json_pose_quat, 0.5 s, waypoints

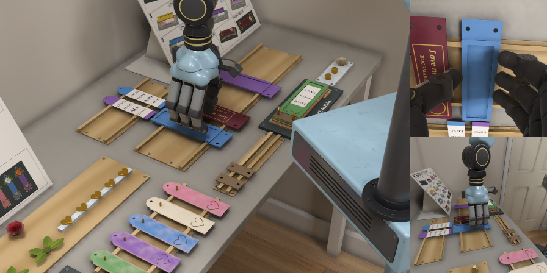R 510 257 57, -1 -1 -100, -54 84 0, 43, tips 0 -34 176, 30 32 178, 0 32 178, -30 32 178. Camera -551 718 853, 73 -33 -60, -41 -91 -1
{"arm": {"position": [0.510, 0.257, 0.057], "rotation": [0.005, 0.281, -0.960, 0.003], "gripper": 0.043, "thumb": [0.000, -0.034, 0.176], "index": [0.030, 0.032, 0.178], "middle": [0.000, 0.032, 0.178], "ring": [-0.030, 0.032, 0.178]}}

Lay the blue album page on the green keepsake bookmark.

{"arm": {"position": [0.511, 0.261, 0.055], "rotation": [0.003, 0.281, -0.960, 0.002]}}
